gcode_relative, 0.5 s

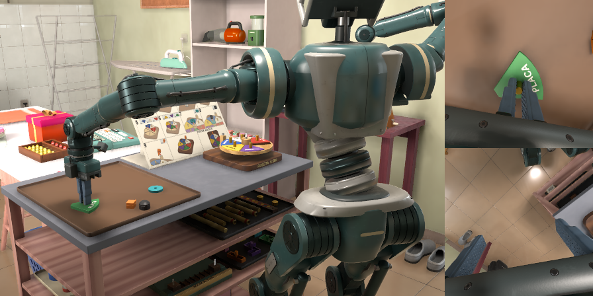R 330 -254 249, 0 0 -100, 0 100 0, 110. L 200 675 29, -1 0 -100, -83 -55 0, 10. Base. Camera -1065 612 530, 93 -25 -28, -26 -97 -1

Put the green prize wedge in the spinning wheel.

T2 G91 G1 X8.0 Y-19.6 Z28.4 A0.0 B0.0 C-0.5 S0.3
